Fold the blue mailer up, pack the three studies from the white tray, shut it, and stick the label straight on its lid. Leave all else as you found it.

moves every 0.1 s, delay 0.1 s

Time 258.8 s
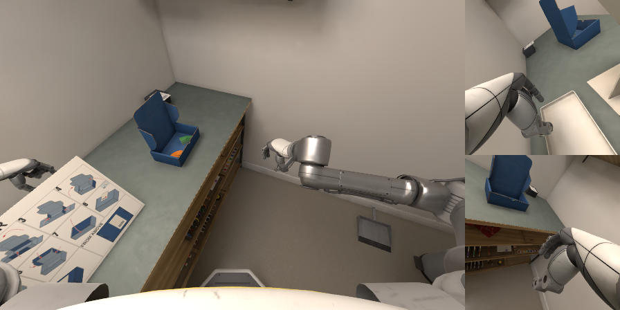C551 R540641359496600508455491589051t513517634i525584635m507585635r489543571e635593294 L322647333500600502473502404032t513482634i516416635m507453580r489456572e350538257 E500550

L477504450500502500500
L477504450500502500500
L480511455
L484522465499502500500
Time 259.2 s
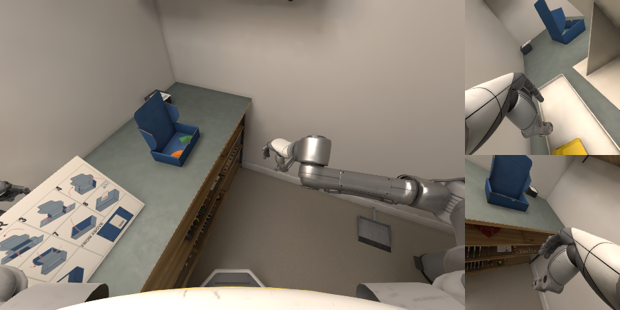C551 R540640359496600508455491589051t513517634i525584635m507585635r489543571e635593294 L312649312501600502469502405032t513482634i516416635m507453580r489456572e350538250 E500550

L491531479
L497536491
L501528497
L502512499
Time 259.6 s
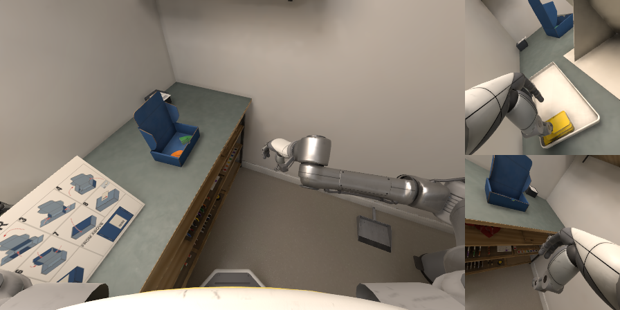C551 R540640360496600508455491589051t513517634i525584635m507585635r489543571e635593294 L308661302502600501467502405032t513482634i516416635m507453580r489456572e349548253 E500550

hold
L502498499
hold
hold
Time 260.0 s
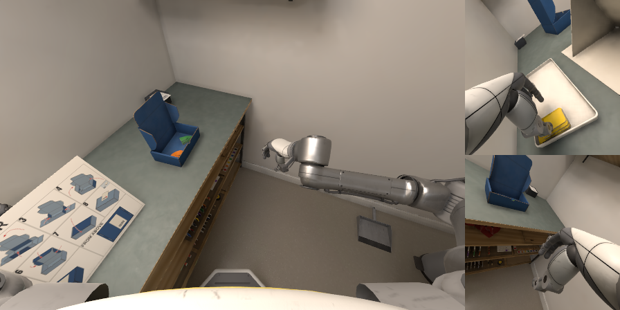C551 R540640359496600508455490589051t513517634i525584635m507585635r489543571e635593294 L308664302501600501468501405032t513482634i516416635m507453580r489456572e349551254 E500550

hold
hold
L502498499
hold
